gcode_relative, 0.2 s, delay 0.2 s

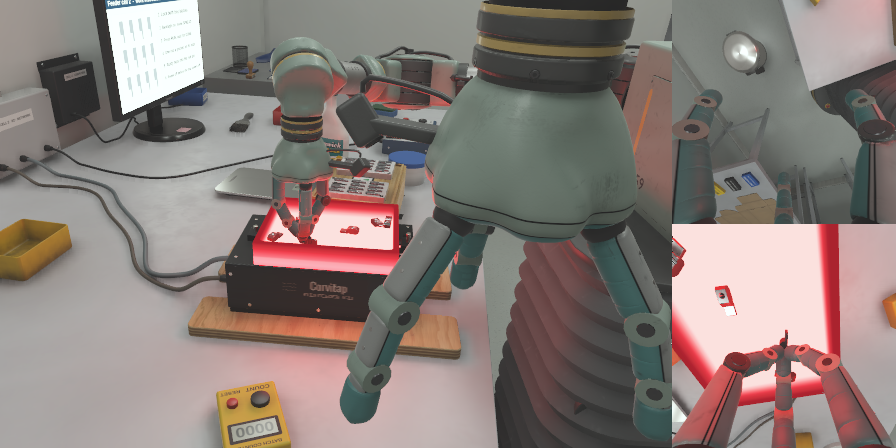R 558 -101 143, 0 0 -100, 72 70 0, 0, tips 0 -8 146, 7 5 147, -6 3 146. L 399 390 326, 0 0 -100, 0 -100 0, 142, tips 0 82 147, 71 -41 147, -71 -41 147. Base. Camera 477 626 517, 4 -89 -45, -100 -5 2

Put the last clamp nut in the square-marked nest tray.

T1 G91 G1 X-0.5 Y0.1 Z9.2
